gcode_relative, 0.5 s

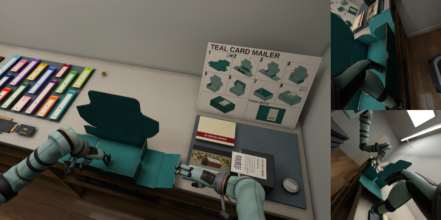R 446 -281 914, 13 54 -83, 19 81 56, 66, tips 13 0 104, 18 79 106, 4 78 105. L 417 56 871, -21 27 -94, -63 70 34, 81, tips 13 7 103, 18 -88 104, 3 -90 105. Base. Camera 181 -302 1617, 59 19 -79, 27 -96 -2

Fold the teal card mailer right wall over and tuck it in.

T1 G91 G1 X-30.8 Y-15.4 Z-51.8 A6.8 B-1.3 C-2.5 S65.7
